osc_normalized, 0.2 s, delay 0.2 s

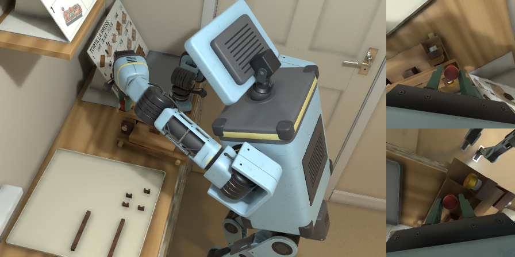R 399 -92 89, 1 0 -100, -74 68 -1, 39. L 594 -19 137, 1 0 -100, 86 -51 1, 39. Base. Camera -84 1152 1380, 22 -67 -71, -91 -41 10

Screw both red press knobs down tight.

[0.000, -0.001, 0.004, 0.000, 0.001, -0.389, 0.48, 0.002, 0.002, 0.001, 0.000, -0.002, -0.386, 0.52, 0.000, 0.000, 0.000]
